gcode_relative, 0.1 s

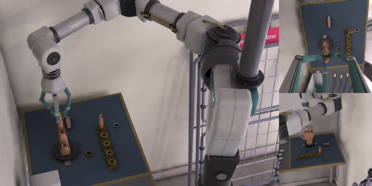R 570 -186 208, 0 1 -100, -96 26 0, 13, tips 0 -12 199, 11 7 200, -12 6 200. Base. Camera 201 904 1357, 5 -73 -68, -100 -7 0

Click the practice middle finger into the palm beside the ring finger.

G91 G1 X0.2 Y0.0 Z1.3 A0.0 B0.0 C0.0 S16.1
M100 (thumb) 0.0 -1.6 0.1
M100 (index) 1.5 1.7 0.5
M100 (middle) -1.6 0.7 0.2
